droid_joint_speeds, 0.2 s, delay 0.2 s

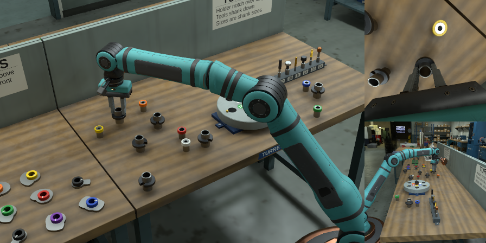R joints -38 33 57 0 90 77, 788 559 68, 0 0 -100, 64 77 0, 31. Base. Camera -675 1038 1102, 72 -37 -59, -47 -88 -3

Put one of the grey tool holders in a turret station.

[0.17, -0.35, 0.46, -0.03, -0.11, -0.51, 1.00, 0.000, 0.000, 0.00]
